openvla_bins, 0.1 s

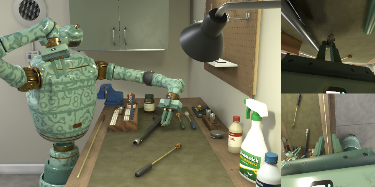R -335 -80 1276, 28 96 -6, -96 28 -7, 24. L 122 147 1521, -32 89 -32, 81 8 -58, 14. Base. Camera 1397, -1 -98 -20

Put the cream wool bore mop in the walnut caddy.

128 128 128 128 128 128 55 124 111 133 134 134 120 1 128 128 128
